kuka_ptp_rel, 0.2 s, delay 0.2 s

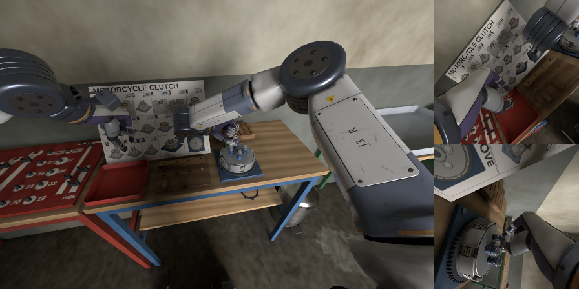R joints 114 4 -128 85 -100 108 -99, 562 -165 933, -31 -70 -65, 88 -46 9, 0, tips 13 35 124, 16 57 125, 6 44 67, -10 41 60, -21 40 54. L joints 119 57 -97 121 84 -73 53, 497 176 1033, 0 0 -100, -97 26 0, 11, tips 15 -28 124, 15 -66 126, 7 -43 74, -10 -40 66, -22 -39 59. Torso joints 586. Base. Camera 133 -15 1306, 75 -13 -65, -18 -98 0

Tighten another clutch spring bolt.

R: PTP_REL {A1 -1.04, A2 -0.83, A3 0.07, A4 -3.51, A5 2.19, A6 2.33, A7 0.88}
R: SET_thumb({thumb_x 0.5, thumb_y 1.4, thumb_z -1.3})
R: SET_index({index_x 0.7, index_y -2.6, index_z -1.7})
R: SET_middle({middle_x 0.0, middle_y 0.0, middle_z -1.0})
R: SET_ring({ring_x -0.5, ring_y 0.4, ring_z -0.9})
L: PTP_REL {A1 0.16, A2 0.06, A3 0.09, A4 0.28, A5 0.04, A6 -0.15, A7 0.20}
L: GRIP(11.5)
